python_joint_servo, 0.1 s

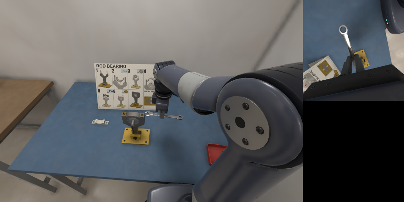R joints -20 15 94 0 71 117, 411 124 216, -1 -1 -100, -99 14 1, 13. Torso joints 515. Base. Head 2 45. Camera 22 157 693, 70 3 -71, 4 -100 0
arm.servo_j([-0.342, 0.265, 1.643, -0.007, 1.244, 2.050])
arm.gripper.move(0.013)
torso.move(0.515)
base.move(0.000, 0.000, 0.000)
head.move(0.041, 0.790)

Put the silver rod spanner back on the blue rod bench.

arm.servo_j([-0.334, 0.252, 1.625, -0.008, 1.275, 2.042])
arm.gripper.move(0.000)
